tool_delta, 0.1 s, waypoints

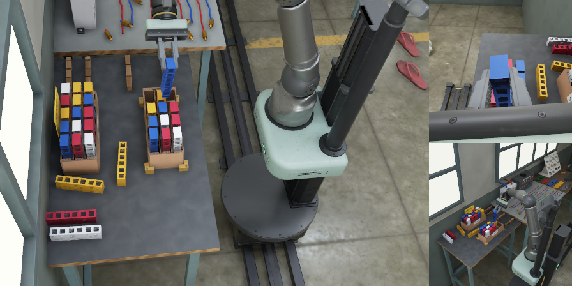R -27 1007 959, 15 49 -86, -97 -9 -22, 22. Base. Camera 2093, 8 81 57, 100 -9 0

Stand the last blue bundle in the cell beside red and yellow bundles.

R482483491496508511492 B500499500
